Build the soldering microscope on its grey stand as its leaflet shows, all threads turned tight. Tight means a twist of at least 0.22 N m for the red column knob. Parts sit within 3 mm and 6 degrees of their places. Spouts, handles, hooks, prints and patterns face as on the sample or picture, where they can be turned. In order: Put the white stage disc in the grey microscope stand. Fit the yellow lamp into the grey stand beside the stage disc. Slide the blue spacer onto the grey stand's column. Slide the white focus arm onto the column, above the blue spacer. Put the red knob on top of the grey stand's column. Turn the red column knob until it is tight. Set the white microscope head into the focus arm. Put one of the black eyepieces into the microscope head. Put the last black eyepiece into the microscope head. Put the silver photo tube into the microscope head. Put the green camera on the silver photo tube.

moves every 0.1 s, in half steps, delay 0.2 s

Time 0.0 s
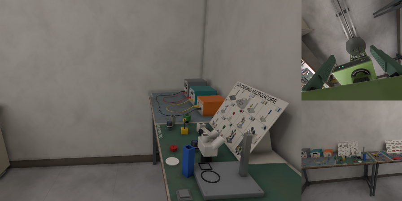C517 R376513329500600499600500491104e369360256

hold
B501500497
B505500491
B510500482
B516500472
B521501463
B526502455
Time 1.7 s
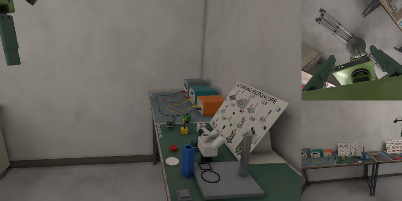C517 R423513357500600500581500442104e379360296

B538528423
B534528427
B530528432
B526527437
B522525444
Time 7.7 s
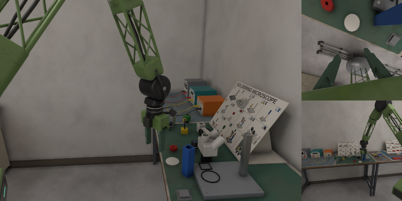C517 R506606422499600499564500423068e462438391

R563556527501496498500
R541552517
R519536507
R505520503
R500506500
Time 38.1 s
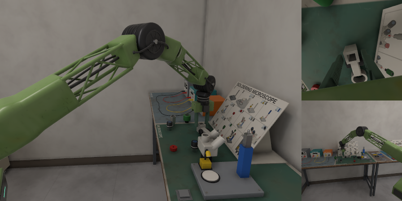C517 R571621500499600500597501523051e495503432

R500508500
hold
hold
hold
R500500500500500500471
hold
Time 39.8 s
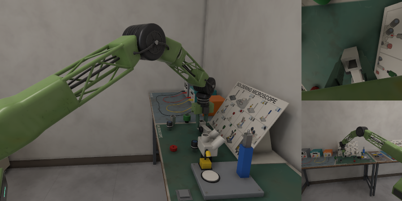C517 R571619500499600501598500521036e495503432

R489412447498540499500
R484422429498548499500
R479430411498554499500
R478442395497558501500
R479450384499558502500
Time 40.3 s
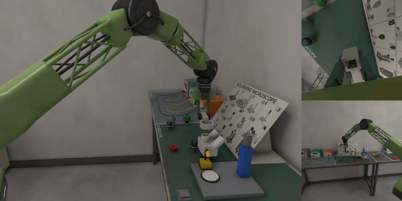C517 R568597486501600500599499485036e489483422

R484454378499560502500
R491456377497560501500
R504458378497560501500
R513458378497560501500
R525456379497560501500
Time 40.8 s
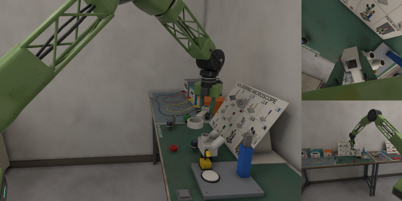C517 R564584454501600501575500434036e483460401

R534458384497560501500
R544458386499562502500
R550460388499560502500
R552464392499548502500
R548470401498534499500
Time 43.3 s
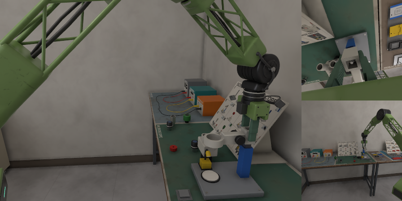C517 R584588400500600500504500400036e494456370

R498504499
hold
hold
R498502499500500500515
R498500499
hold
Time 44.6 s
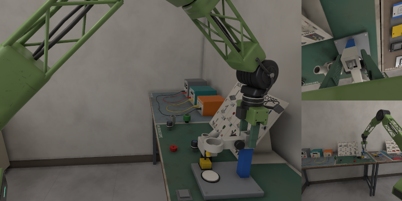C517 R583591400500600500504500400051e496457370

R495440506
R481446518
R463460533500498500500
R446484550500492500500
R434504562500490500500
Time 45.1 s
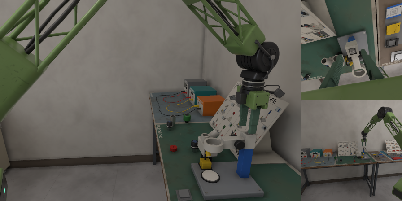C517 R581577401500600500504500400051e489451369

R427524567500488500500
R426532569500488500500
R427536567499488502500
R428540566499486502500
R428542566500486500500
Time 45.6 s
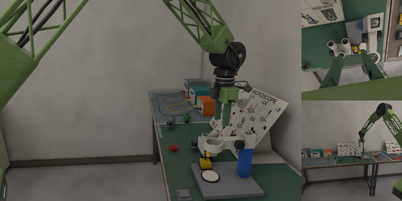C517 R564579418501600500514500401051e480446378

R428540566502488501500
R430544565502488501500
R433550564500488500500
R434556562500488500500
R438564557499486502500
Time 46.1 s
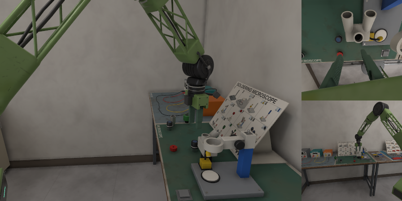C517 R544590436501600500526500403051e474447391

R448574546501488503500
R458580538502492501500
R473572525500496500500
R484560515500498500500
R494540504
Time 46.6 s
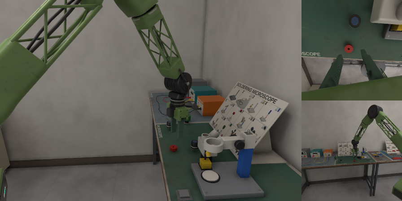C517 R529609450500600500536500407051e473454406

R500522500
hold
hold
hold
R500514500500488500500
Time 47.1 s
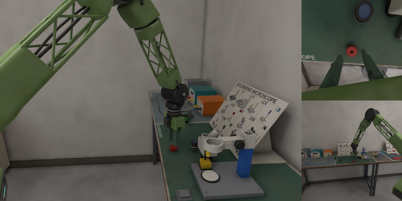C517 R527619452500600500537500407051e476460411

R500530500500476500500
R500538500500470500500
R500534500500468500500
R500526500500478500500
R500518500500490500500
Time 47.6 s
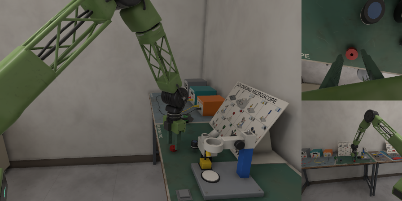C517 R527624452500600500550500414051e478463412

R500508500500496500500
hold
R500500500
hold
R500500500500500500471
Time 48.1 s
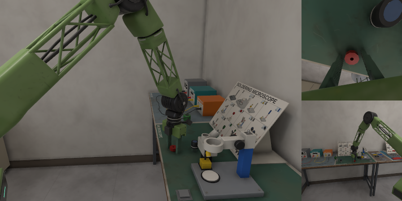C517 R527628452500600500560500420051e480466414

hold
hold
hold
hold
hold
hold
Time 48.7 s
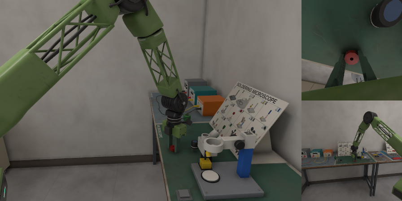C517 R527628452500600500560500420035e480466414

hold
R501478498
R502454496
R508428493500502500500
R517416486500504500500
R528408473500506500500
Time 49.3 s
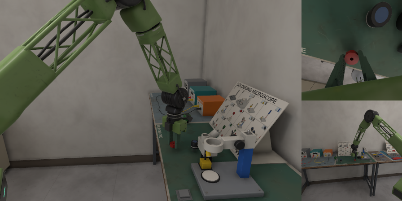C517 R527621452500600500560500420035e478463412

R537412464500508500500
R550422455499510502500
R558430447500510500500
R564440442500508500500
R568446439500508500500
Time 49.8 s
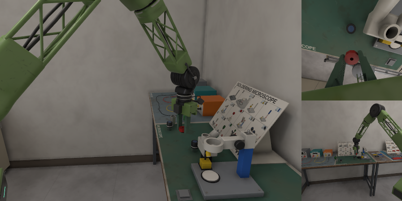C517 R537598442500600500553500416035e473451399

R571454436500508500500
R571456433500510500500
R573458433498510499500
R573458433498508499500
R572458434500508500500
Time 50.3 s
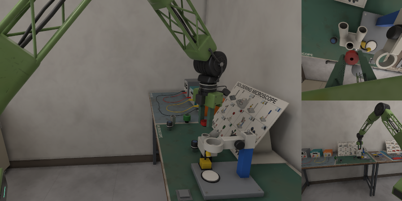C517 R556584425499600500546501411035e478447384

R572458434500510500500
R572462434500508500500
R569466437498506499500
R557484449
R541504464
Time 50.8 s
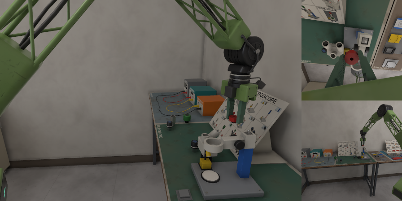C517 R576573407499600500539501408035e485448372

R522514481
R508514493
hold
hold
hold
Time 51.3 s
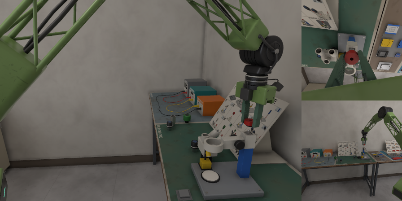C517 R584574400500600499538500408035e490451368

R499510502
R499520502
R500522500503500499500
R500518500
R500514500
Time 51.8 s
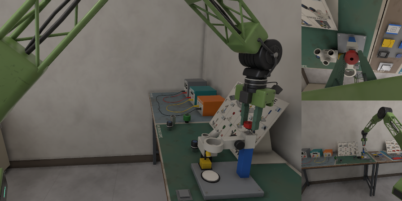C517 R584577400500600500538500408035e491452368

R500512500
R500506500
hold
hold
R498502499500510500500
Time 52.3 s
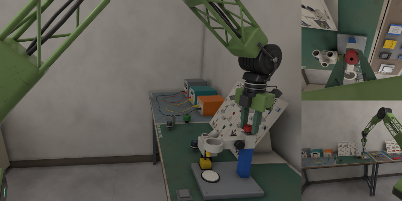C517 R584579400500600501538500408035e492453368

R498502499500524500500
R498502499500548500500
R498502499499570502500
R498502499499580502500
R498502499500580500500
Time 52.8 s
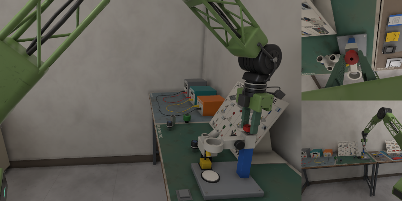C517 R584580400500600501513500401035e492453368

R498502499500582500500
R498502499499582502500
R498502499499582502500
R498502499500582500500
R498502499500582500500
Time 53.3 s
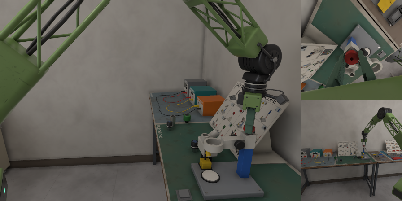C517 R584580400500600500441500419035e492453368

R498502499501582503500
R498502499502582501500
R498502499500582500500
R498502499499582502500
R498502499499582502500
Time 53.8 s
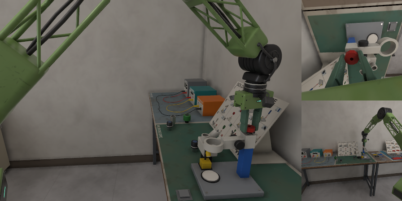C517 R584580400500600500401500483034e492453368

R498502499500580500500
R498502499500580500500
R498502499499582502500
R498502499501580503500
R498502499500566500500
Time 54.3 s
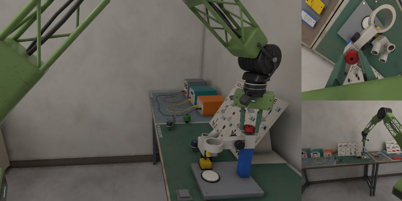C517 R584580400500600500417500556034e492453368

R498502499500548500500
R498502499501526503500
hold
hold
R500500500500500500500
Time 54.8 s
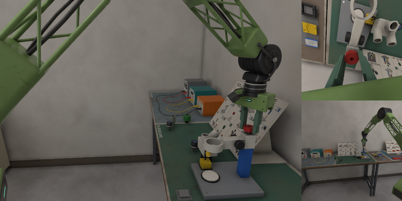C517 R584580400500600500449500586034e492453368

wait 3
R500502500500492500510
R498502499500478500500
R498502499500452500500
R500500500500430500500
R500500500500420500500
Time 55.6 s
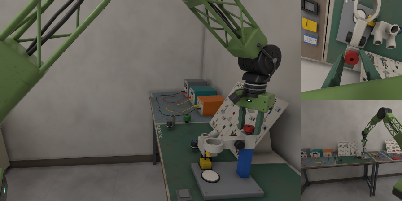C517 R584580400500600500439500579045e492453369

R500500500500418500500
R500500500500418500500
R500500500500418500500
R500500500500418500500
R500500500500418500500
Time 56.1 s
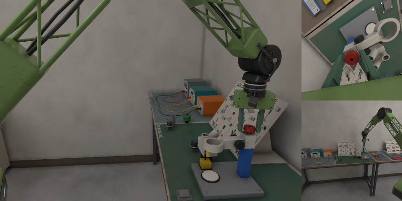C517 R584580400500600500401500515045e492453368

R500502500500418500500
R500500500500418500500
R500498500500418500500
R500500500500418500500
R500502500500418500500
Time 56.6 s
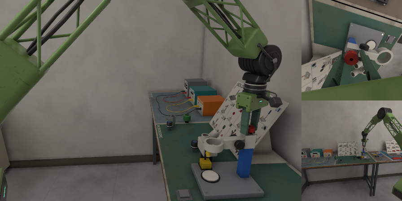C517 R584580400500600500419500441045e492453368

R500500500500418500500
R500500500500418500500
R500500500500418500500
R500500500500418500500
R500500500500418500500
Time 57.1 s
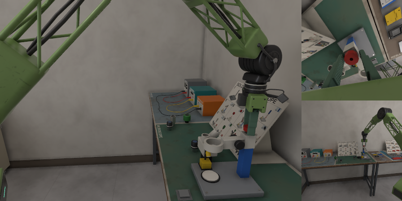C517 R584580400500600500485500401045e492453368

R500500500500418500500
R500500500501418498500
R500500500501418498500
R500498500500420500500
R500500500500420500500
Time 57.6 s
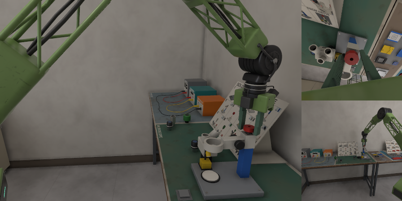C517 R584580400500600501559500419045e492453368

R500500500500418500500
R500500500498418499500
R500502500498418499500
R499500502500418500500
R500500500500418500500
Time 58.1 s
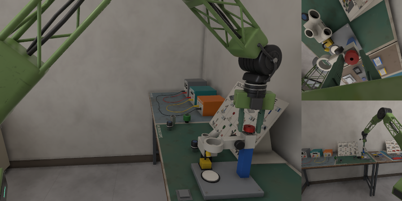C517 R584580400500600500599500483045e492453368

R500500500500418500500
R500500500500418500500
R500500500500418500500
R500500500500418500500
R500500500500418500500
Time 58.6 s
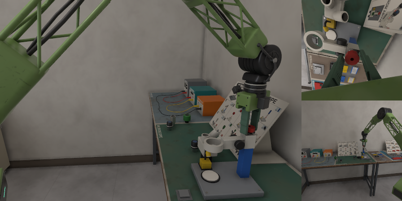C517 R584580400500600500582500558045e492453369

R500500500500418500500
R500500500500418500500
R500500500500422500500
R500500500500436500500
R500500500500454500500
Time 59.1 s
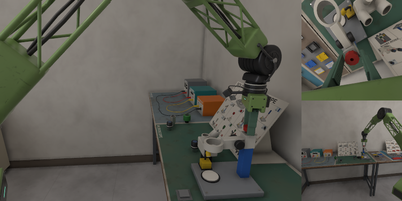C517 R584580400500600500517500598045e492453369

R500500500502476501500
R500500500502492501500
hold
hold
R500500500500510500478
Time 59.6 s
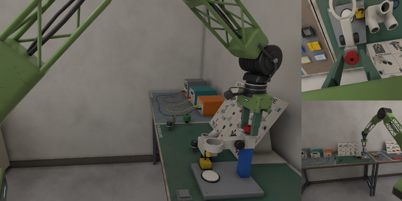C517 R584580400499600501488499599045e492453368

R500500500500524500500
R500500500498548499500
R500500500498570499500
R500500500500580500500
R500500500500582500500
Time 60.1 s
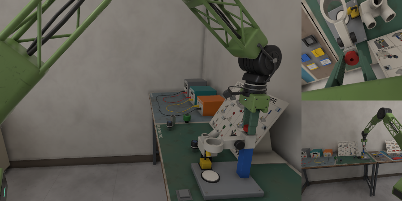C517 R584580400500600500515500599035e492453369

R501500498500582500500
R500500500500582500500
R500500500500582500500
R500500500500582500500
R499500497500582500500
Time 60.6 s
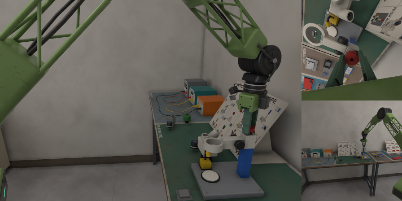C517 R584580400500600500580500560035e492453369

R499500497500582500500
R499500497500582500500
R498500499500582500500
R498500499500582500500
R498500499502582501500
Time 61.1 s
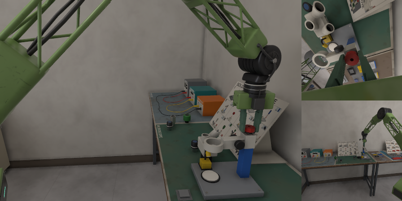C517 R584580400500600500599500486035e492453369

R499500497502584501500
R499500497499584502500
R496500498499582502500
R496500498502582501500
R496500498501582503500
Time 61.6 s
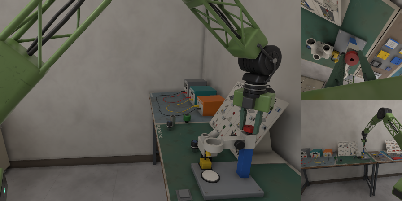C517 R584580400500600500560500420035e492453369

R496500498501582503500
R496500498502582501500
R496500498502582501500
R497500501501582503500
R497500501502582501500
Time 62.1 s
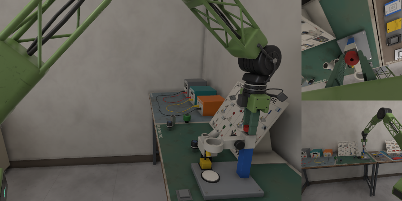C517 R584580400501600500486500401035e492453369

R497500501502582501500
R497500501502582501500
R497500501502582501500
R497500501502582501500
R497500501502582501500
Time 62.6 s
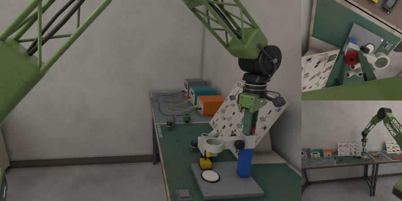C517 R584580400500600500421500439035e492453369

R497498501502582501500
R497498501500582500500
R499500502500582500500
R499500502502582501500
R499500502500582500500
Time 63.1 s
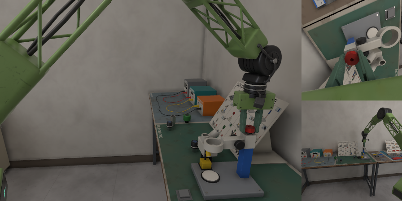C517 R584580400500600500401500513035e492453369

R499500502500582500500
R499498502502580501500
R500500500500564500500
R500500500500546500500
R500500500502526501500
